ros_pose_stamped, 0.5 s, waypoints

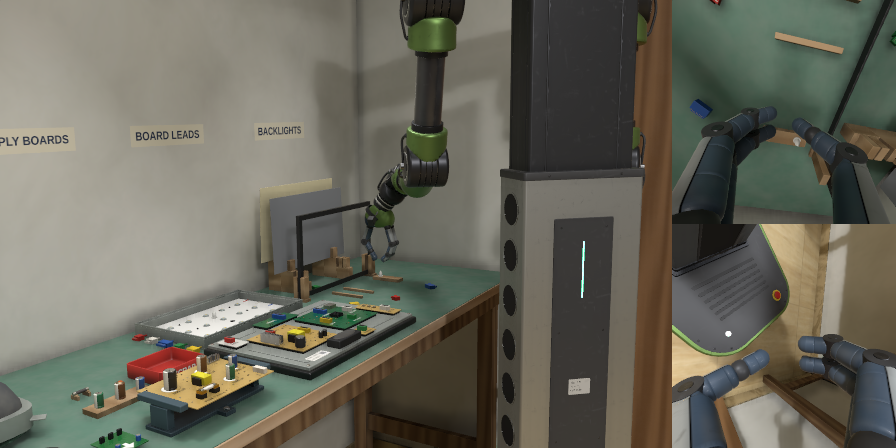R 127 -146 602, 13 66 -74, 39 65 65, 28, tips 0 -23 129, 12 22 131, -12 22 131. L 551 237 871, -1 0 -100, 60 80 0, 17, tips 0 18 146, 12 -16 147, -12 -16 147. Base. Camera -1396 683 1267, 98 -16 -15, -16 -99 -2
right_pose: {position: {x: 0.1274, y: -0.1464, z: 0.6019}, orientation: {x: -0.210, y: -0.909, z: -0.359, w: 0.010}}
right_gripper: {position: 0.0281}
right_thumb: {thumb_x: 0.0000, thumb_y: -0.0231, thumb_z: 0.1294}
right_index: {index_x: 0.0115, index_y: 0.0219, index_z: 0.1306}
right_middle: {middle_x: -0.0115, middle_y: 0.0222, middle_z: 0.1309}
left_pose: {position: {x: 0.5506, y: 0.2366, z: 0.8706}, orientation: {x: -0.317, y: -0.948, z: -0.001, w: 0.004}}
left_gripper: {position: 0.0165}
left_thumb: {thumb_x: 0.0000, thumb_y: 0.0176, thumb_z: 0.1458}
left_index: {index_x: 0.0115, index_y: -0.0161, index_z: 0.1465}
left_middle: {middle_x: -0.0115, middle_y: -0.0158, middle_z: 0.1466}
base: {forward: 0.0000, left: 0.0000, turn_left: 0.000}

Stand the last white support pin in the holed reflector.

right_pose: {position: {x: 0.1271, y: -0.1469, z: 0.6014}, orientation: {x: -0.209, y: -0.910, z: -0.359, w: 0.010}}
right_gripper: {position: 0.0290}
right_thumb: {thumb_x: 0.0000, thumb_y: -0.0232, thumb_z: 0.1294}
right_index: {index_x: 0.0115, index_y: 0.0218, index_z: 0.1306}
right_middle: {middle_x: -0.0115, middle_y: 0.0223, middle_z: 0.1309}
left_pose: {position: {x: 0.6269, y: 0.2199, z: 0.8366}, orientation: {x: -0.350, y: -0.937, z: -0.001, w: 0.001}}
left_gripper: {position: 0.0171}
left_thumb: {thumb_x: 0.0000, thumb_y: 0.0174, thumb_z: 0.1457}
left_index: {index_x: 0.0115, index_y: -0.0165, index_z: 0.1466}
left_middle: {middle_x: -0.0115, middle_y: -0.0161, middle_z: 0.1467}
base: {forward: 0.0001, left: -0.0003, turn_left: -0.001}
